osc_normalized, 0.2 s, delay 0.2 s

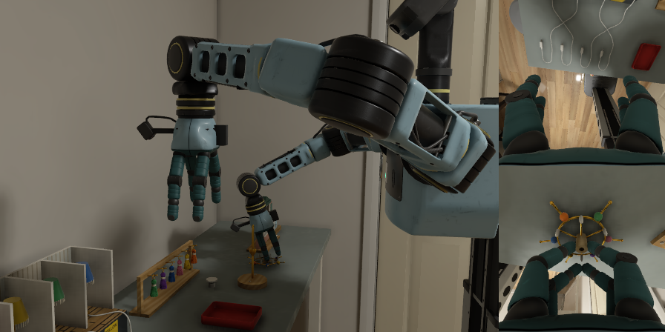R 396 -445 839, -32 -7 -94, 22 -98 0, 11, tips 19 -14 130, 19 13 131, -19 7 129, -19 -7 128. L 453 253 1131, 0 0 -100, 0 -100 0, 112, tips 19 66 131, 19 -66 131, -19 -66 131, -19 66 131. Base. Camera 267 1004 1290, 14 -98 -13, -99 -14 1

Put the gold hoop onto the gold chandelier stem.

[0.002, 0.126, 0.246, -0.001, -0.004, -0.072, 1.00, 0.000, 0.010, -0.003, 0.000, -0.011, -0.007, 0.000, -0.012, -0.007, 0.000, 0.013, -0.007, 0.000, 0.000, 0.000, 0.000, 0.000, 0.000, -1.00, 0.000, 0.000, 0.000, 0.000, 0.000, 0.000, 0.000, 0.000, 0.000, 0.000, 0.000, 0.000, 0.000, 0.000, 0.000]
